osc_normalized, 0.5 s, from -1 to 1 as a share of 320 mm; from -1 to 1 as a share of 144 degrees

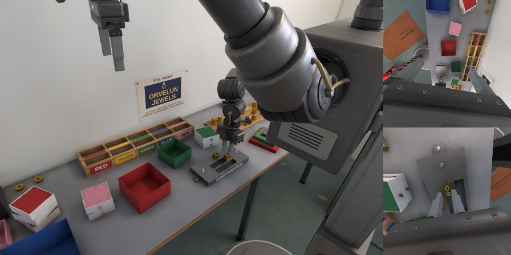R 361 -18 66, 0 0 -100, -100 9 0, 22. L 447 403 526, 0 0 -100, 96 -27 0, 110. Base. Camera -70 665 703, 57 -60 -55, -70 -71 4

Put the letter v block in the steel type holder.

[0.163, -0.355, 0.019, 0.000, -0.001, -0.114, 0.60, 0.000, 0.000, 0.000, 0.000, 0.000, 0.000, -1.00, 0.000, 0.000, 0.000]
